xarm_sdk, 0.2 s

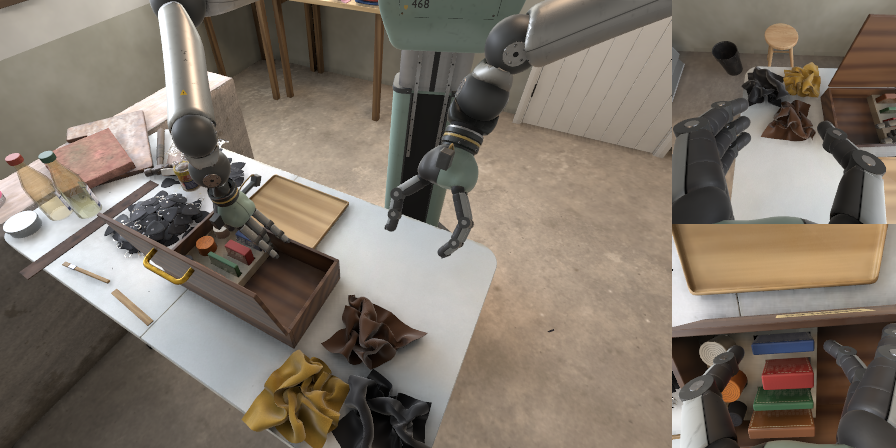R 478 -397 73, -14 4 -99, 29 96 0, 94, tips 0 -57 145, 23 103 129, 0 55 147, -23 103 129. L 583 -3 279, 66 -27 -70, -37 -93 0, 79, tips 0 49 145, 23 -48 146, 0 -47 147, -23 -48 146. Base. Camera 978 -32 729, -65 -18 -74, -22 97 -4
right.set_servo_cartesian([478.3, -397.4, 72.6, -179.7, -8.0, 163.1])
right.set_gripper_position(631)
right.move_thumb(0.0, -56.9, 145.1)
right.move_index(23.0, 102.8, 128.9)
right.move_middle(0.0, 54.5, 146.6)
right.move_ring(-23.0, 102.7, 128.9)
left.set_servo_cartesian([582.9, -2.8, 279.1, 179.7, -45.4, -21.8])
left.set_gripper_position(532)
left.move_thumb(0.0, 49.1, 145.0)
left.move_index(23.0, -47.8, 146.5)
left.move_middle(0.0, -47.5, 146.9)
left.move_ring(-23.0, -47.7, 146.4)
base.move(0.0, 0.0, 0.0)

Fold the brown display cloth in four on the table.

right.set_servo_cartesian([478.0, -397.9, 78.4, -179.7, -8.1, 163.1])
right.set_gripper_position(636)
right.move_thumb(0.0, -57.7, 145.1)
right.move_index(23.0, 102.9, 129.4)
right.move_middle(0.0, 55.3, 146.5)
right.move_ring(-23.0, 103.2, 128.6)
left.set_servo_cartesian([583.9, -1.5, 275.1, 179.7, -44.7, -21.3])
left.set_gripper_position(476)
left.move_thumb(0.0, 43.1, 145.0)
left.move_index(23.0, -42.8, 146.5)
left.move_middle(0.0, -42.5, 146.9)
left.move_ring(-23.0, -41.7, 146.4)
